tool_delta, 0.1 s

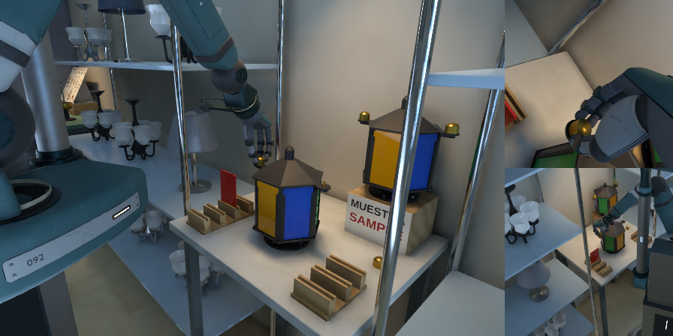R 19 239 784, 8 99 -6, 55 0 84, 17, tips 15 28 124, 24 59 125, 6 61 125. Base. Camera 427, 0 32 95, 100 0 0

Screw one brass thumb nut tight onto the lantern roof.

R498499500500518526483t504531489i497484494m499483492 B500500500
